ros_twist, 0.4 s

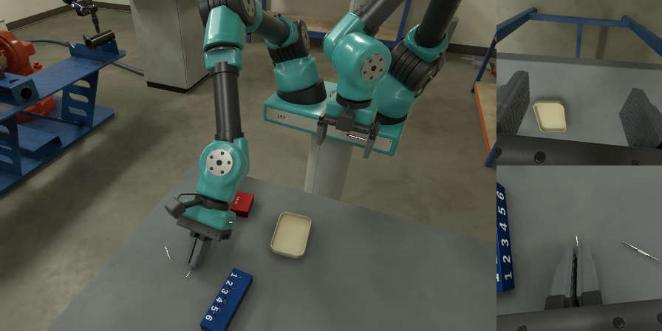R 854 -30 22, 67 3 -75, 4 -100 0, 2. L 511 142 138, 0 0 -100, 0 100 0, 94. Camera 1166 261 574, -69 -38 -62, -48 88 0

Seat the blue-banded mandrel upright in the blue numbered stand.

right_twist: {linear: {x: 0.000, y: 0.001, z: 0.011}, angular: {x: 0.00, y: 0.00, z: 0.00}}
right_gripper: {position: 0.000}
left_twist: {linear: {x: 0.000, y: 0.000, z: 0.000}, angular: {x: 0.00, y: 0.00, z: 0.00}}
left_gripper: {position: 0.094}
